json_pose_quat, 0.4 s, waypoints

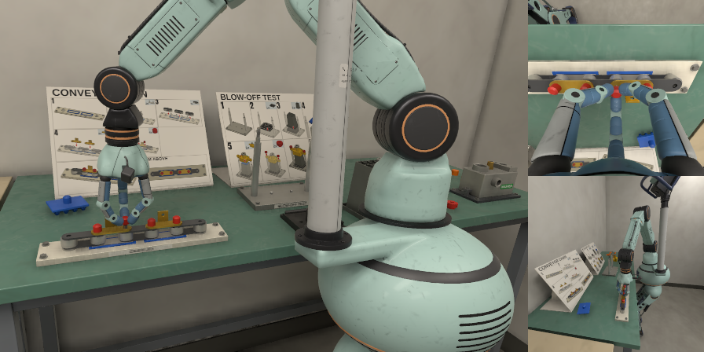R 190 485 65, -1 0 -100, 49 87 0, 10, tips 0 -12 145, 11 7 146, -11 7 146. Base. Camera -544 528 394, 87 -40 -31, -39 -92 7
{"arm": {"position": [0.190, 0.485, 0.065], "rotation": [0.006, -0.254, -0.967, 0.000], "gripper": 0.010, "thumb": [0.000, -0.012, 0.145], "index": [0.011, 0.007, 0.146], "middle": [-0.011, 0.007, 0.146]}, "base": [0.000, 0.000, 0.000]}

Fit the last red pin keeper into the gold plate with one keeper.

{"arm": {"position": [0.191, 0.485, 0.058], "rotation": [0.006, -0.254, -0.967, -0.001], "gripper": 0.000, "thumb": [0.000, 0.000, 0.139], "index": [-0.005, -0.003, 0.135], "middle": [0.006, -0.004, 0.135]}}
